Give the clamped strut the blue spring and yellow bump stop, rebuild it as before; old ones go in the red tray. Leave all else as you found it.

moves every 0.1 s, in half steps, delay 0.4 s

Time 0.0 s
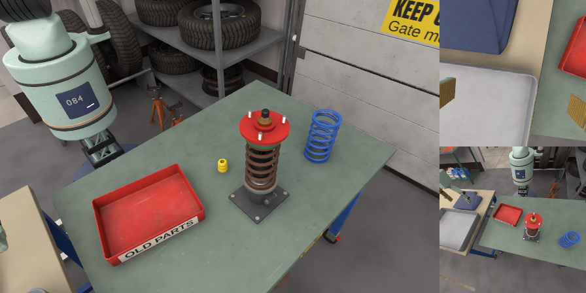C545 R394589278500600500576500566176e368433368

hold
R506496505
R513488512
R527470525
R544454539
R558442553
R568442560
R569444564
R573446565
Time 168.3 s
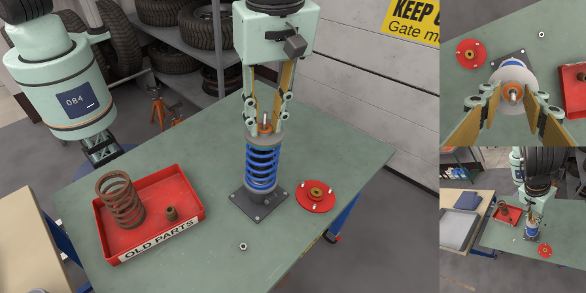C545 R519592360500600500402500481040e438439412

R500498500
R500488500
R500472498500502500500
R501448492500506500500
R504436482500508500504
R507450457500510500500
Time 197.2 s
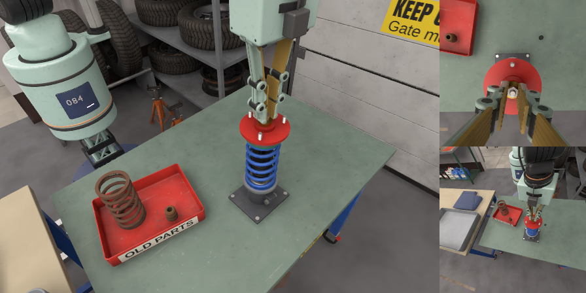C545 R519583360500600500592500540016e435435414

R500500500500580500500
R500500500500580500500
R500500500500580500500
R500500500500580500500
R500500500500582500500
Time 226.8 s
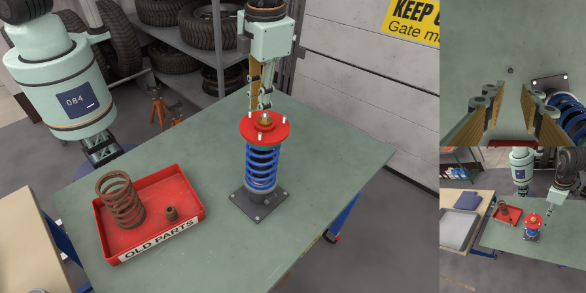C545 R520615399499600500538500407030e450442430

R500582500
R500562500
R500540500
R500522500
hold
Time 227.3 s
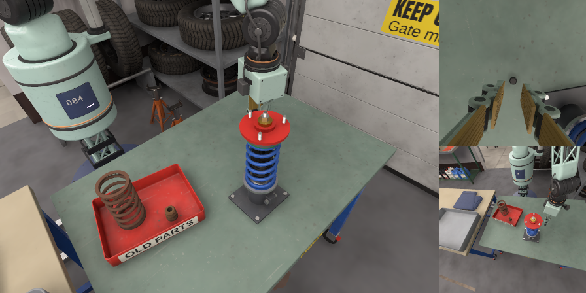C545 R520643401499600500538500407030e462459425

hold
hold
hold
R500512500
R498522500
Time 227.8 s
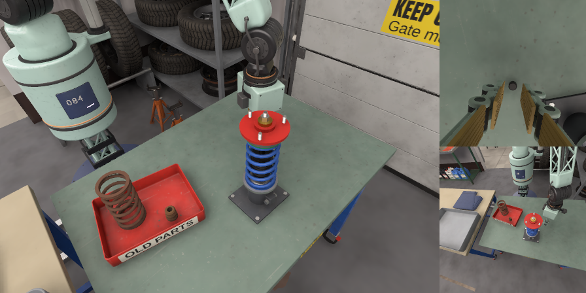C545 R520649401500600500538500407030e465463424

R500536500
R500540500
R500534500
R500520500
R500508500
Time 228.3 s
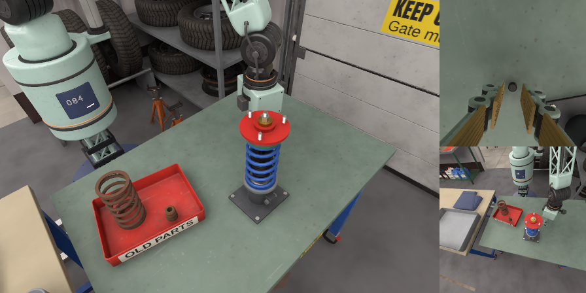C545 R520653401500600500538500407030e466466424

hold
hold
R500498500500500500478
hold
hold
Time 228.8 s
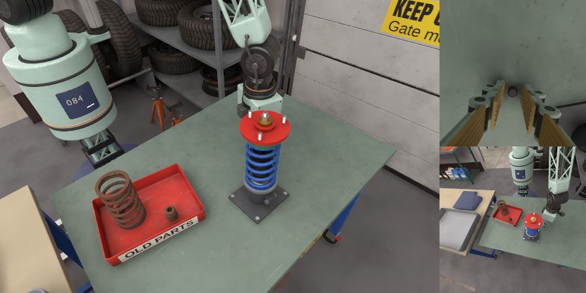C545 R520659401500600500538500407030e469470423

hold
hold
hold
hold
hold
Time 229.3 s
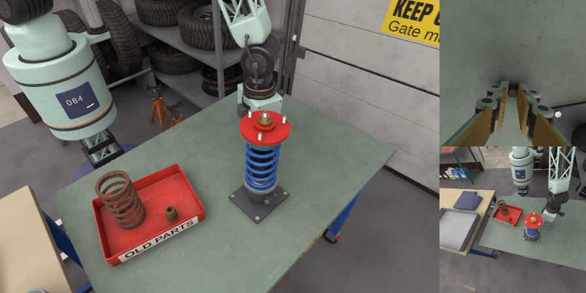C545 R520658401500600500538500407016e469470423

R500486500
R500468500
R500440500
R500416498
R498400498
R498394496
R501392494
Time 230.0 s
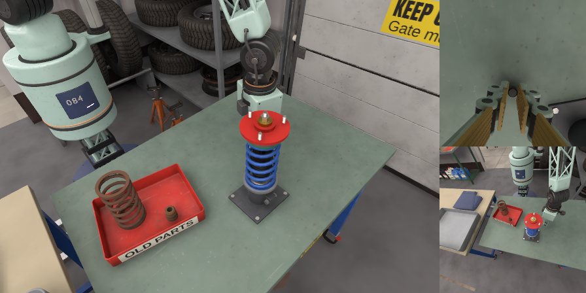C545 R521651401501600500538499407016e465464424

R501390490
R499392488
R500392484
R500394480
R499394474
